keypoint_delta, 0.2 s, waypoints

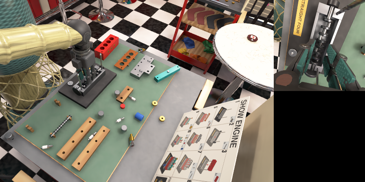R -161 633 540, 1 100 1, 86 0 -51, 31. Base. Camera 724, 8 80 60, 100 -10 0

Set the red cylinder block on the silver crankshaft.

R499459501466500520535500480
